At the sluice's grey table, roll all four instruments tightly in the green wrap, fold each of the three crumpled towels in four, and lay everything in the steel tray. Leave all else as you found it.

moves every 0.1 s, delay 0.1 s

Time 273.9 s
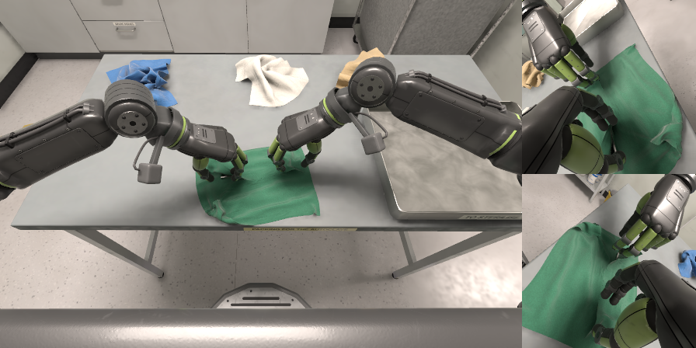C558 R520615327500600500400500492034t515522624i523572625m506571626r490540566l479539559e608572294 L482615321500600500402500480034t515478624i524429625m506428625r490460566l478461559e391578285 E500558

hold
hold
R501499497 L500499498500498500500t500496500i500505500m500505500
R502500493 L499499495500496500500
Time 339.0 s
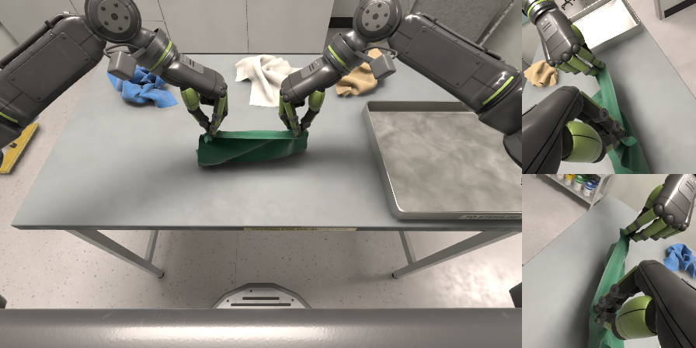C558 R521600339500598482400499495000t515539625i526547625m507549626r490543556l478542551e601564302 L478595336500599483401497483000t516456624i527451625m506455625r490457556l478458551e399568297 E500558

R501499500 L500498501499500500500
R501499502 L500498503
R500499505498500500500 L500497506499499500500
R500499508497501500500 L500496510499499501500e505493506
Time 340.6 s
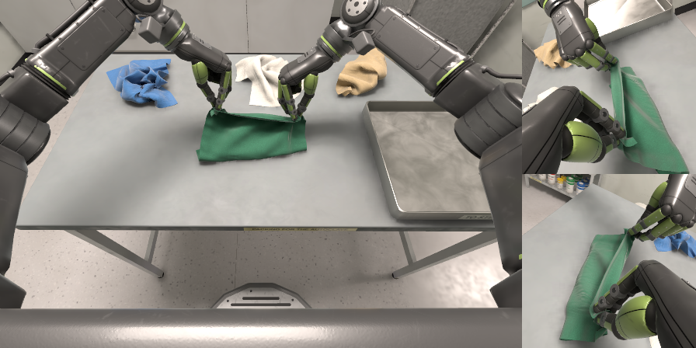C558 R521606355500596471400500502000t515539625i526547625m507549626r490543556l478542551e587565309 L478600359500597474403494477000t516456624i527452625m506455625r490457556l478458551e413566307 E500558

R500510508498502499500 L500514511499498500500
R500510508498501500500 L501514511
R501510507 L501515509499499501500
R500511506499500500500 L500516507
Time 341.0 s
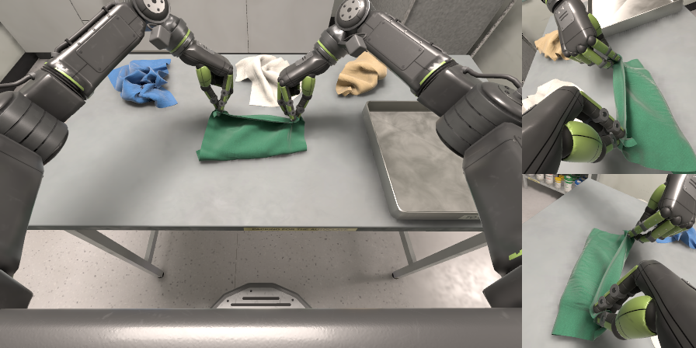C558 R521611359500594467400501503000t515539625i526547625m507549626r490543556l478542551e581566311 L478606364500596473403493476000t516456624i527452625m506455625r490457556l478458551e418568309 E500558

R500511505499501499500 L500517506499500500500
R500512504498501499500 L500517505
R500512503499500500500 L500517504
R500511501 L500517503
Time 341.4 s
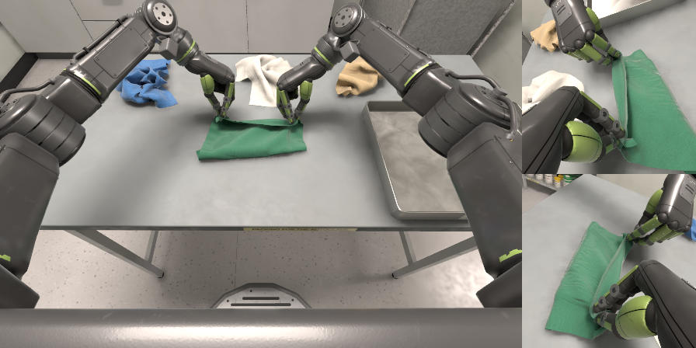C558 R521616362500594465400502504000t515539625i526547625m507549626r490543556l478542551e575567312 L478614367500596471403493476000t516456624i527452625m506455625r490457556l478458551e423570310 E500558

R500509500500500500500 L501515502
R501508500 L501513500
R501506499 L500509499
R500503499500500500500 L500506499
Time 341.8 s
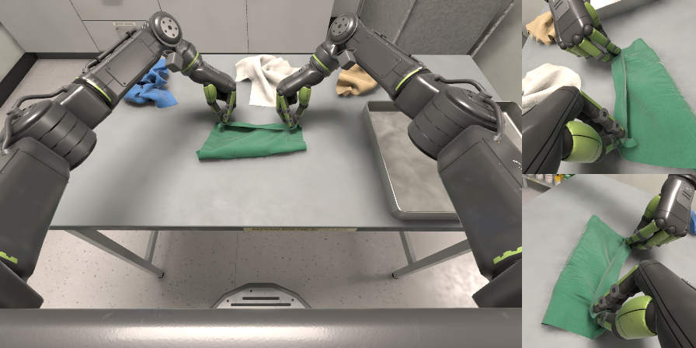C558 R521621363500593464400501504000t515539625i526547625m507549626r490543556l478542551e572569313 L478621368500596471403493476000t516456624i527452625m506455625r490457556l478458551e426572310 E500558

hold
R500499498
hold
hold
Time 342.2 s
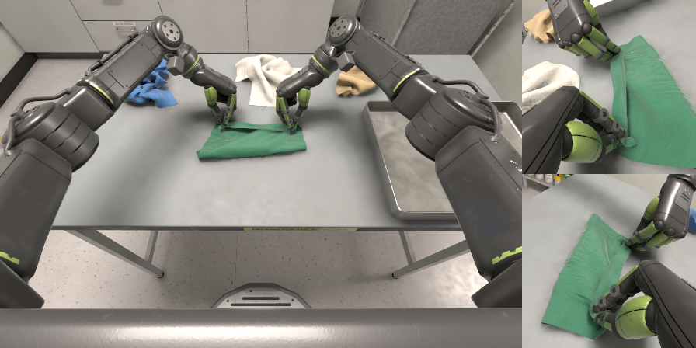C558 R521621363500593464400501504000t515539625i526547625m507549626r490543556l478542551e572569313 L478622368500596471403493476000t516456624i527452625m506455625r490457556l478458551e426573310 E500558

hold
L500499498499500500500
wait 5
L500499499
hold
hold
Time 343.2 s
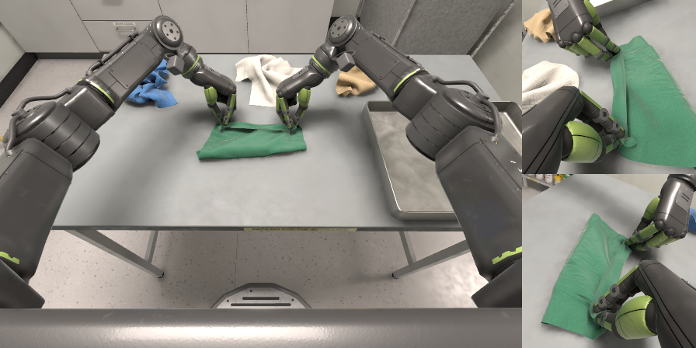C558 R521621363500593464400501504000t515539625i526547625m507549626r490543556l478542551e572569313 L478622368500596470403493476000t516456624i527452625m506455625r490457556l478458551e427573310 E500558

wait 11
L500499500501500500500
L500499501
R500500499 L499499502502499500500
R501500500 L499499503502498501500
L499499502502499501500
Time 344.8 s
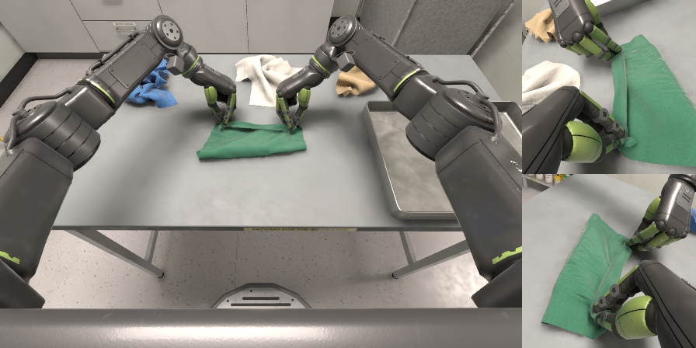C558 R521622363500593464400501504000t515539625i526547625m507549626r490543556l478542551e572569313 L478622369500596472403493475000t516456624i527451625m506455625r490457556l478458551e427573310 E500558

R500499500 L500499501502500500500
L500499500
hold
hold
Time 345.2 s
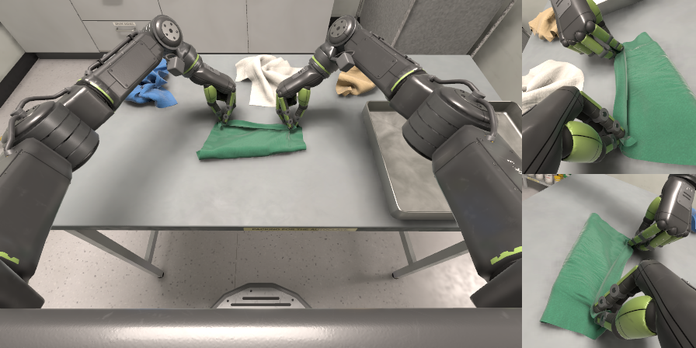C558 R521622363500593464400501504000t515539625i526547625m507549626r490543556l478542551e570569313 L477622370500597474404493474000t516456624i527451625m506455625r490457556l478458551e426573310 E500558

hold
hold
L500498498
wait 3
R501499498t503527488i494491496m498488493r500500501 Lt502477489i493511495m499509494r500500501
R502499498t501511495i497501500m499501497r500499502l501499503 L499499499t501494496i496499499m500495499r500501504l501501503
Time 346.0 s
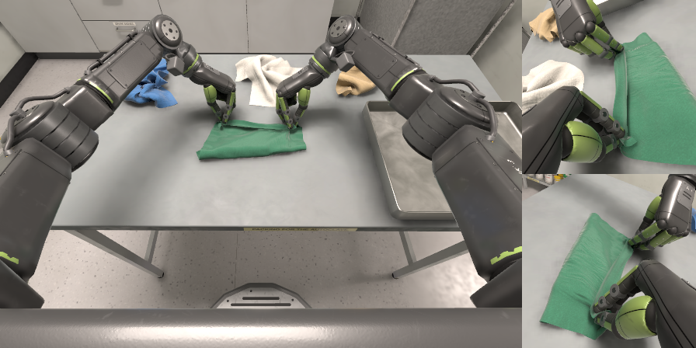C558 R521622363500593464400501504000t515539625i526547625m507549626r490543556l478542551e570569313 L477622370500597474404493474000t516456624i527451625m506455625r490457556l478458551e426573310 E500558

Rt500491499i499517501m500518500r500499505l501498507 L498499499t500514500i498484501m501480501r500502509l501502507
R502498499t501483500i500521502m501521500r500498505l500498505 L498498499t500522501i500479501m501477501r500501506l500501505
R503498499t501479501i500521500m500521500r500499504 Lt500525502i500480500l500501503
Rt500488500i499512499m500509499l500500502 L499498499t500513501i499490499m500491500r500500502l500500502
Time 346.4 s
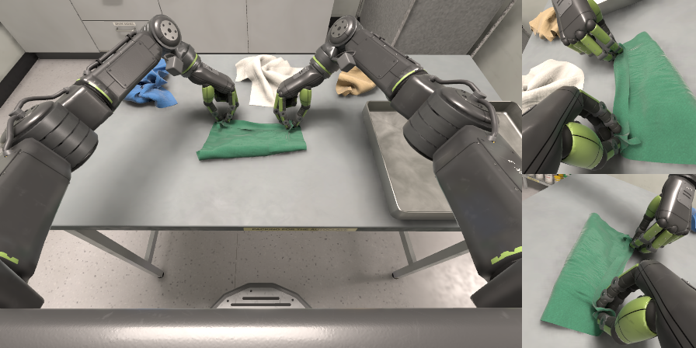C558 R522622363500593464400501504013t515534624i524560626m506563626r490542561l479540556e571569313 L477622370500597474404493474012t515465624i525438626m506438625r490459563l479460556e426573310 E500558

R502499498t500497500i499504499m500502500r500500502 L498498499t500504500i499498499
R502499498r500500502 Ll500500502
Ri500499500r500500502l500500501 L499499498t500499500r500501501
Rr500500502 Lr500501501
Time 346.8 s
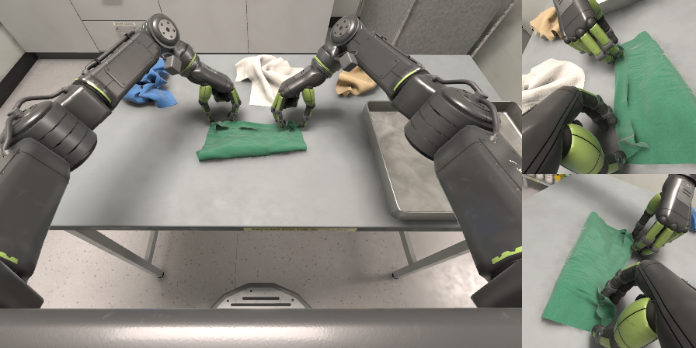C558 R523622363500593464400501504034t515522624i523572626m506571625r490541563l478540558e571569313 L476622370500597474404493474034t515478624i524429625m506430625r490459565l479460558e426573310 E500558

Rl501500501
Rr500499501
R500498498r500499501 L501498499
R500496498501500500500e503495501 L501496499501500500500e500495500
R500493499504501500500e510495500 L500493498502500500500
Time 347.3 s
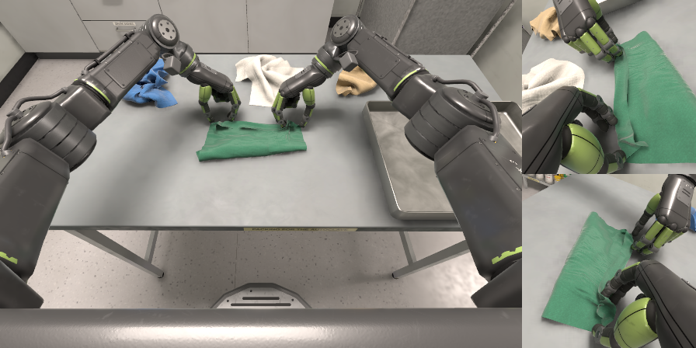C558 R523622363500593464400501504033t515523624i524571625m506571625r490541566l479540559e571569313 L476622370500597474404493474033t515477624i524429625m506429625r490460566l478461559e426573310 E500558

R500487498507502499500 L500488496504500500500
R499484496510503499500 L501484494507500500500
R497482494514503499500 L502482489509500500500
R494482492515504499500 L504482483510501500500
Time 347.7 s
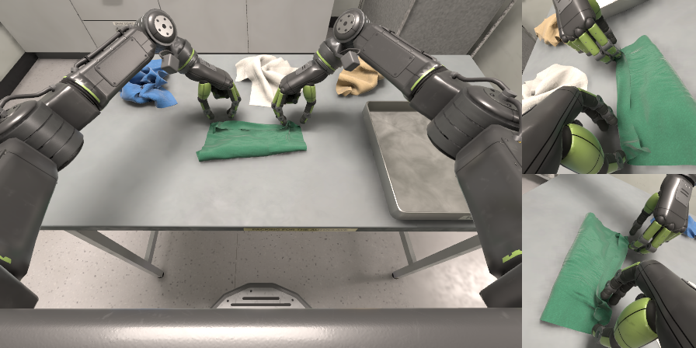C558 R522618363500596474400502506033t515523624i524571625m506571625r490540566l479540559e581567311 L476618369500598480404494474033t515477624i524429625m506429625r490460566l478460559e420572308 E500558

R492484491514504500500 L505485479511502499500
R491488491512504500500 L505488478510502499500
R492492493509503500500 L504491483507501500500
R495494495506502500500 L503495489504501500500
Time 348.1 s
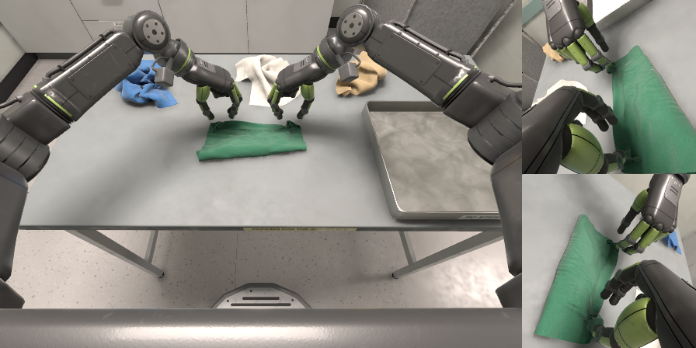C558 R519612361500600494401501513033t515523624i524571625m506571625r490540566l479540559e592566307 L478612362500600496403499475033t515477624i524429625m506429625r490460566l478460559e409572303 E500558

R498497497 L501498494
hold
hold
hold
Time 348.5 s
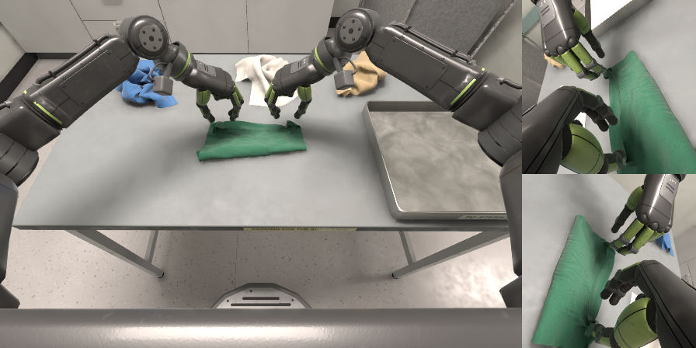C558 R518611360500600500401500515033t515523624i524571625m506571625r490540566l479540559e594566306 L479611360500600499403500476033t515477624i524429625m506429625r490460566l478460559e406573301 E500558

L500498499501500500500
R500499498 L501499498
R500501497 L501502497
R499505495500501500500 L502506494
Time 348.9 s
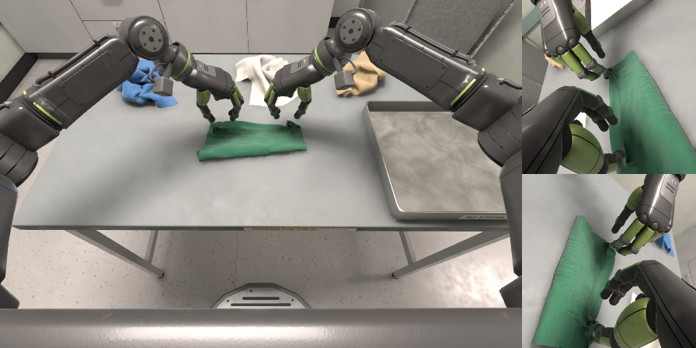C558 R518611360500600500401500514033t515523624i524571625m506571625r490540566l479540559e594566306 L479611359500600500403500476033t515477624i524429625m506429625r490460566l478460559e406573301 E500558

R497508493 L504510491
R497510491501502500500 L505512490
R497511491 L504514490
R498512493500501500500 L504514492
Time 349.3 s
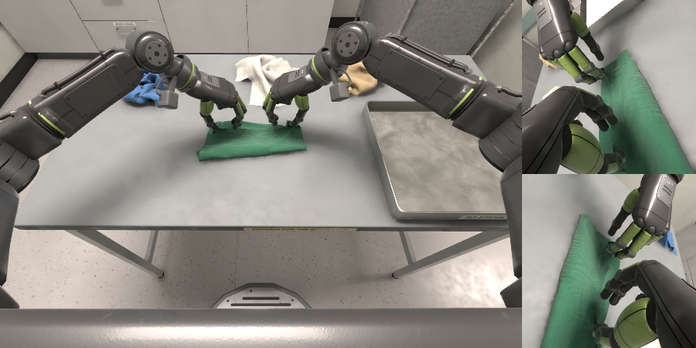C558 R517615357500600500401500517033t515523624i524571625m506571625r490540566l479540559e596567305 L481616356500600500403500476033t515477624i524429625m506429625r490460566l478460559e406575299 E500558

R498511497500501500500 L503513495
R499510501 L501510500
R500508503 L500508503e503500502
R500506504 L500505505
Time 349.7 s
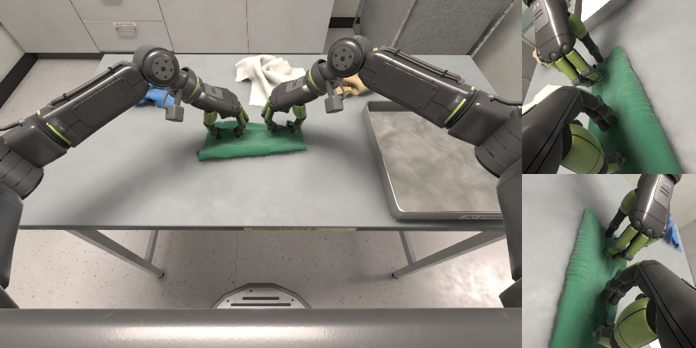C558 R516620357500600500402500518033t515523624i524571625m506571625r490540566l479540559e596570304 L481621355500600500403500476033t515477624i524429625m506429625r490460566l478460559e406578298 E500558

R500505505 L500502507
R500504505 L501502508
R500502505 L501500508
R501502505 L500499509
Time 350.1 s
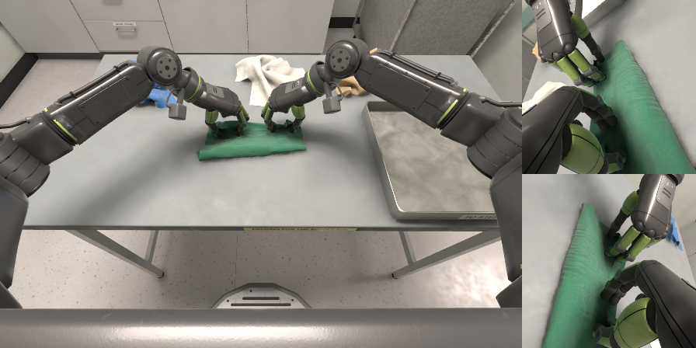C558 R516622359500600500402500518033t515523624i524571625m506571625r490540566l479540559e594571305 L482623359500600500403500476033t515477624i524429625m506429625r490460566l478460559e408578300 E500558

R501502504 L500499509
R500501504 L500499509
R500500504 L500499509
R500500504e496497503 L500499509
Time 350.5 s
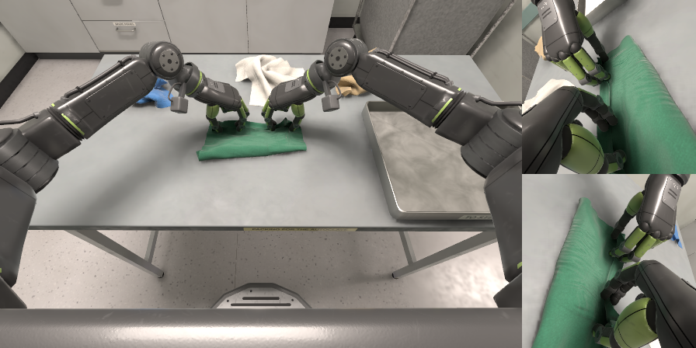C558 R516623362500600500402500518033t515523624i524571625m506571625r490540566l479540559e592572305 L481623363500600500403500476033t515477624i524429625m506429625r490460566l478460559e411578301 E500558

R500500505 L501500508501500500500
R500500506501500500500 L500500508
R500499506 L500499509502500500500
R501500507501500500500 L500499509502500500500
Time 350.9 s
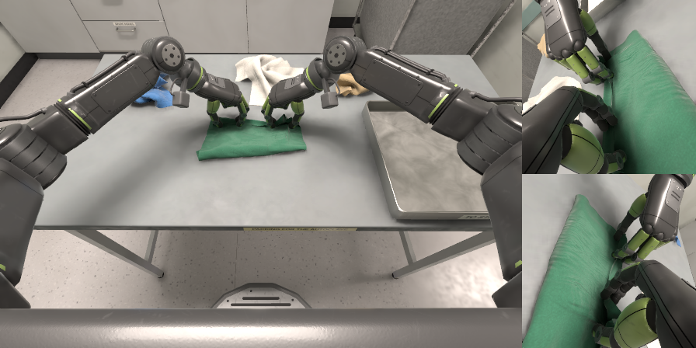C558 R516623364500600501402500517033t515523624i524571625m506571625r490540566l479540559e590571306 L481623367500600501403500476033t515477624i524429625m506429625r490460566l478460559e413577303 E500558

R500499508502500500500 L500500508502500500500
R500499508 L500499508503500500500
R500498508502500500500 L500499508503500500500
R500496507503501500500 L500497508503500500500t499500500
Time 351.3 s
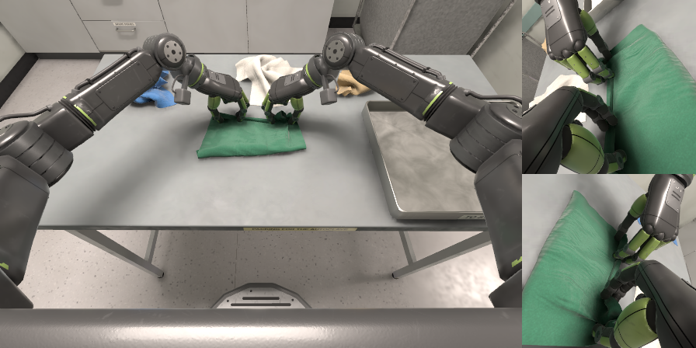C558 R516624368500600502402500517033t515523624i524571625m506571625r490540566l479540559e588571307 L481623372500600505403501477033t516477624i524429625m506430625r490460566l478460559e416577305 E500558

R500492506503500500500 L500493507503500500500
R501488504503500500500 L500488505503500500500
R500485502503500500500 L500485502503500500500
R500485501 L500485500
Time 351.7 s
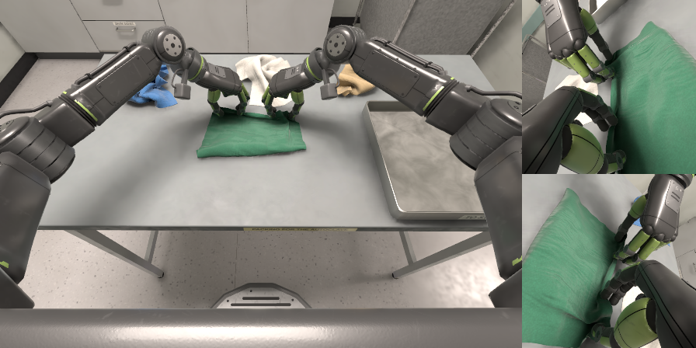C558 R516620371500600507402499518033t515523624i524571625m506571625r490540566l479540559e588570308 L482620375500600509403502477033t515477624i524429625m506429625r490460566l478460559e417576305 E500558

R500488500501500500500 L500489500501500500500
R500493500501500500500 L500493500501500500500
hold
hold
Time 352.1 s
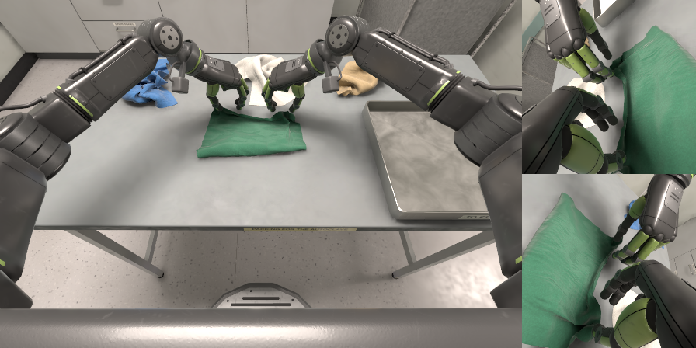C558 R516616372500600508402498518033t515523624i524571625m506571625r490540566l479540559e588568308 L481616375500599510403502477033t515477624i524429625m506429625r490460566l478460559e416574306 E500558

hold
hold
R500498498500502500500 L498498497
R499496498499504499500 L496496496499500500500
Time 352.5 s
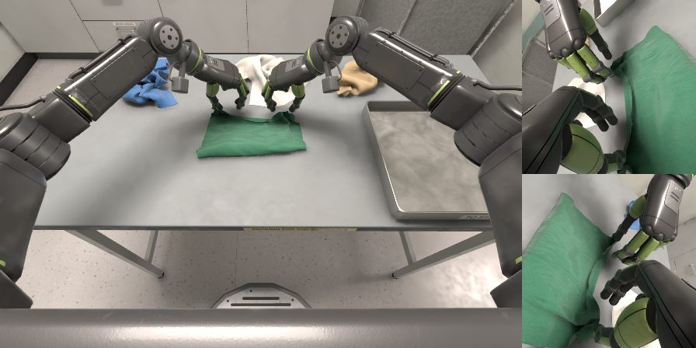C558 R516616372500600508402498518033t515523624i524571625m506571625r490540566l479540559e588568308 L481616375500599510403502477033t515477624i524429625m506429625r490460566l478460559e416574306 E500558

R496494497498507499500 L492494495498500500500
R494492496497510499500 L489491494497501500500
R494491496497513498500 L485489492496501500500
R493490496496515498500e498489503 L484489490496502500500
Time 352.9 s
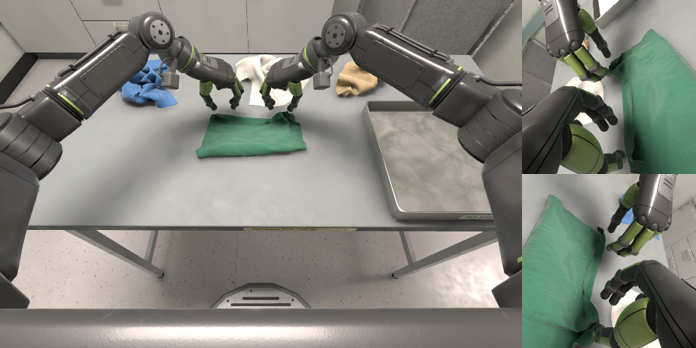C558 R515614371503600505405501530033t515523624i524571625m506571625r490540566l479540559e588566308 L477614373500600507403502477033t515477624i524429625m506429625r490460566l478460559e414573305 E500558

R493490495496515498500e497487504 L483490489496502500500
R492490495496515498500 L482490489497502500500
R492491495495516498500 L482492488497501500500e487494494
R493492494495516498500 L483494487498501500500
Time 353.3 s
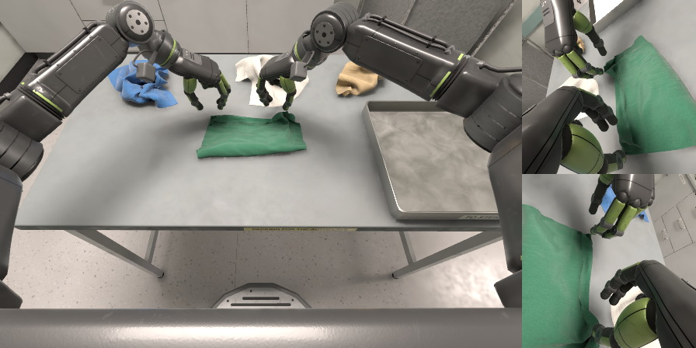C558 R511610369506600498414507551033t515523624i524571625m506571625r490540566l479540559e588561310 L470610369500600502402501480033t515477624i524429625m506429625r490460566l478460559e409572303 E500558

R493494493495515497500 L483497486499502500500
R493496493495515497500 L483499484
R493496493495515497500 L483499484500502500500
R493497493494516497500 L482500485500503500500
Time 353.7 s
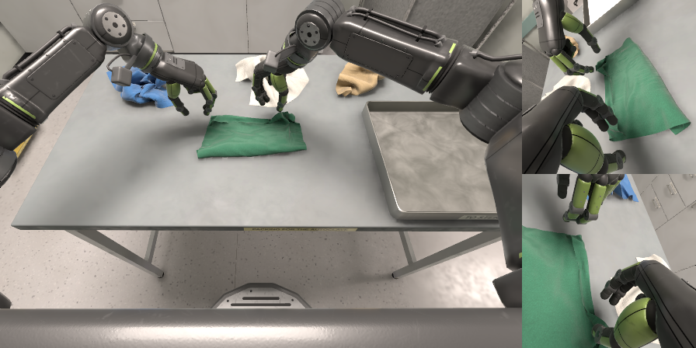C558 R509608366509599488429515569033t515523624i524571625m506571625r490540566l479540559e585558311 L462609362500600500402501482033t515477624i524429625m506429625r490460566l478460559e402571298 E500558

R493497493494516497500 L483500485
R494498493495515497500 L483500484499502500500
R494498493495515497500 L483499484500502501500
R494498493494515497500 L483499485500502501500
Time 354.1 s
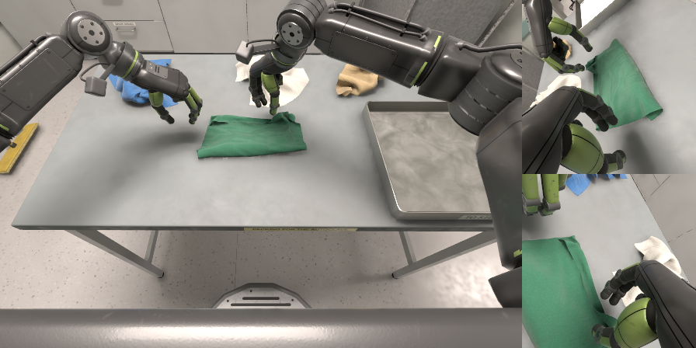C558 R506608363510597478448524582033t515523624i524571625m506571625r490540566l479540559e580555313 L454609356500600500401500485033t515477624i524429625m506429625r490460566l478460559e395571292 E500558

R494497493495515497500 L483500485500502500500
R494497493495515497500e485493504 L483500485500502500500
R495497493495515497500e487492503 L484499485500502500500
R495498493495514497500 L485500485499502500500e489497487
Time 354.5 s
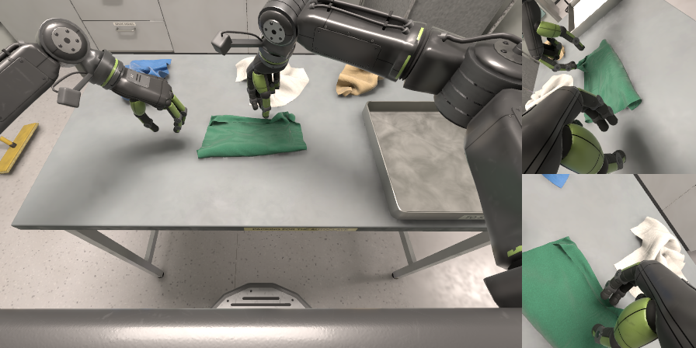C558 R503607360508594468469533589033t515523624i524571625m506571625r490540566l479540559e575553315 L447610350500600501401500488033t515477624i524429625m506429625r490460566l478460559e389571286 E500558

R495498493495513498500 L486500486499502500500e490494488
R496498495496511498500 L488499489500502500500
R498499496497508498500 L492500491
R499498497498505499500 L495499494
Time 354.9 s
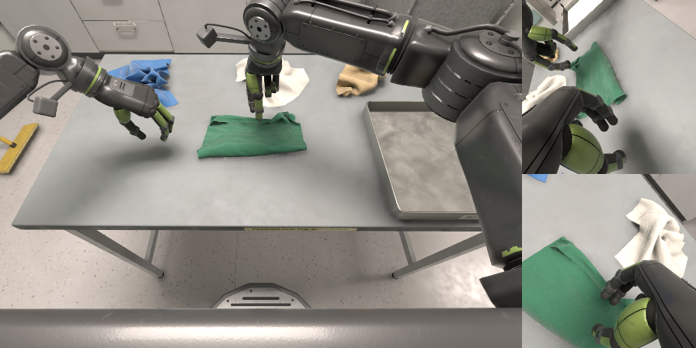C558 R500607358505592461488540591033t515523624i524571625m506571625r490540566l479540559e570551316 L441610345500600500400500491033t515477624i524429625m506429625r490460566l478460559e384569280 E500558

hold
hold
hold
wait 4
Rt500499500i500502500
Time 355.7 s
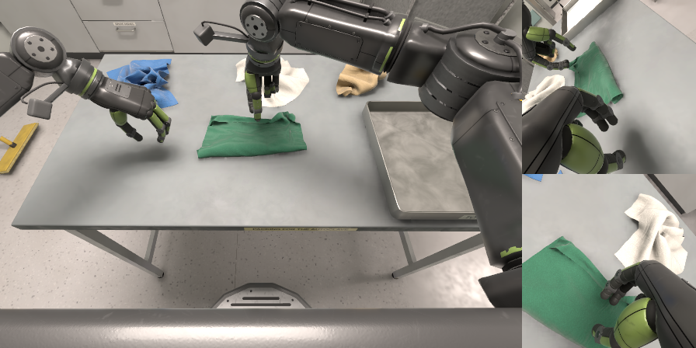C558 R500606358504591459491541591033t515523624i524571625m506571625r490540566l479540559e568551316 L440610344500600500400500491033t515477624i524429625m506429625r490460566l478460559e383569279 E500558

Rt499492501i500510502m500506501r500499505l500499501
Rt499480502i499519502m499517502r499501525l501496513
Rt500471499i498528499m498524501r496526550l499508537
Rt501473497i498525497m498527499r497557549l495541547
Ri498516497m498520498r498559529l491563530
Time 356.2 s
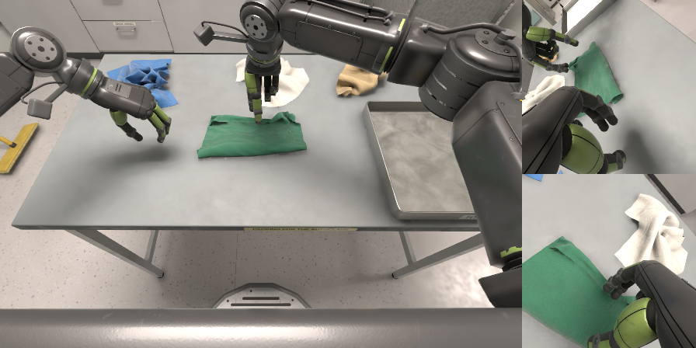C558 R500606358504591459490541591069t514504626i523590627m506586627r489541593l480536575e568551316 L440610344500600500400500491033t515477624i524429625m506429625r490460566l478460559e383569279 E500558

Rt500492498r500543506l494553507
Rr501516499l499526495
Rr500508499l500511494
R500500498501501500500t500516501i500488501m500488500r500490499l500491504
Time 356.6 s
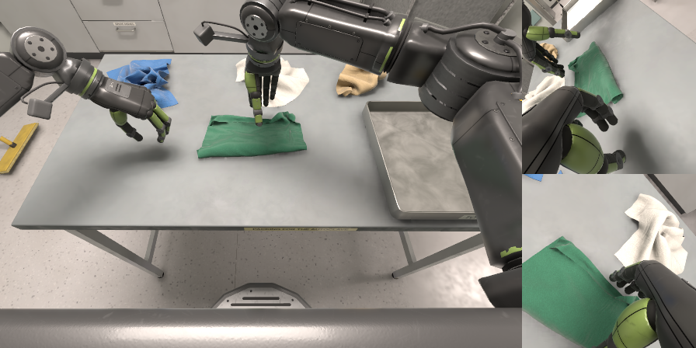C558 R500606358504591459490541591096t515488623i521606624m504606625r487603622l472598605e568551316 L440610344500600500400500491033t515477624i524429625m506429625r490460566l478460559e383569279 E500558

R500501496502501501500t500517501m500488500l500494503
R501503494505500501500t500515501i500487501m500489500r500490499l500496502
R501505492509500501500t500505500i500489500m500488500r500489500l500492502
R500507488511500501500t500506500i500495500r500494500l500495502
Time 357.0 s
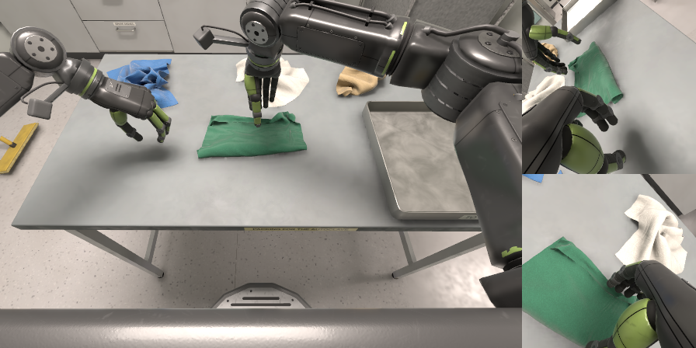C558 R500607357504593463491537592075t515504624i521593625m504594625r487594621l472594607e570551316 L440610344500600500400500491033t515477624i524429625m506429625r490460566l478460559e383569279 E500558

R499508486513500501500i500497500m500495500r500494500l500495501
R499509485514500501500t500503500
R499510486514500501500t500510500i500494500m500498500r500498500
R500511488512500501500t500503500i500499500m500499500
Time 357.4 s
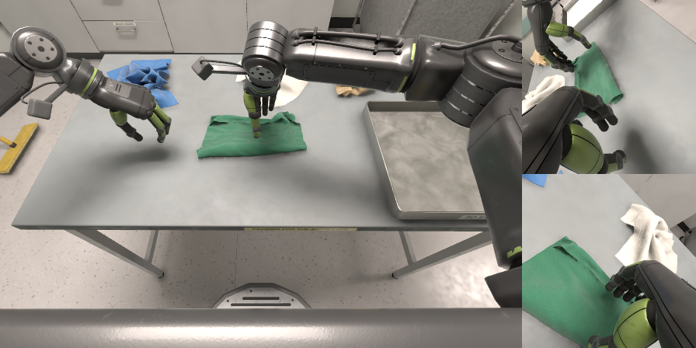C558 R499611352502598481490519598063t515509624i521587626m504586626r487586621l473586610e576553315 L440610344500600500400500491033t515477624i524429625m506429625r490460566l478460559e383569279 E500558

R500512489511500501500t500510500i500496500m500496500
R500512491509500501500t500495500i500501500m500499500
R500512494507500501500
R501511496505500501500i500501500m500501500
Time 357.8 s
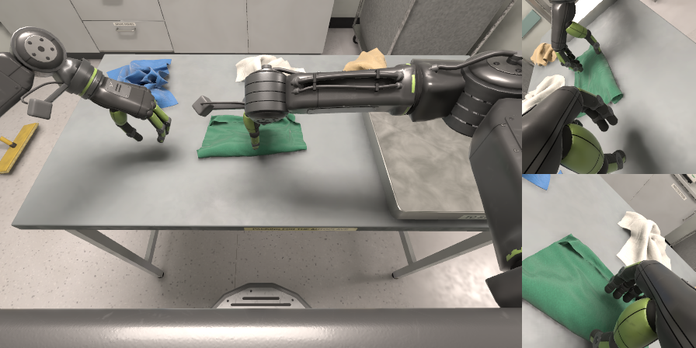C558 R499617348500600498490502599052t515516624i521584626m504583626r487585621l473587609e578557314 L440610344500600500400500491033t515477624i524429625m506429625r490460566l478460559e383569279 E500558

R501511496
R501509497501500500500
R501508498
R501505499
